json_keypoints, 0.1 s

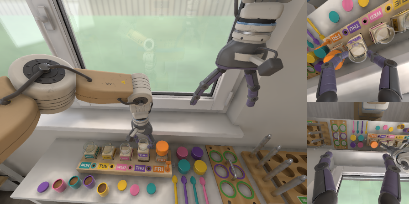R 375 -165 445, 0 0 -100, 0 100 0, 126, tips 0 -74 146, 0 74 147. L 435 66 152, 0 0 -100, 42 91 0, 43, tips 0 30 146, 0 -30 147. Base. Camera 107 3 645, 79 4 -61, 5 -100 0
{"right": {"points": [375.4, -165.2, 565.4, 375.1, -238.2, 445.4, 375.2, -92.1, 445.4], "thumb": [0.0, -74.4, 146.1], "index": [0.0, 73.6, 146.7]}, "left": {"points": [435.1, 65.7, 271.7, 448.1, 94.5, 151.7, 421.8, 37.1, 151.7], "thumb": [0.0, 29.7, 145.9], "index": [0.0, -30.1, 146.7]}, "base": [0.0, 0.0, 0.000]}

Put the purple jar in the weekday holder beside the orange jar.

{"right": {"points": [375.2, -165.5, 565.4, 375.0, -238.5, 445.4, 375.1, -92.4, 445.4]}, "left": {"points": [432.8, 66.6, 269.4, 444.7, 89.0, 149.6, 424.5, 44.8, 149.2], "thumb": [0.0, 16.1, 142.5], "index": [0.0, -10.0, 141.2]}, "base": [0.2, -0.1, 0.000]}
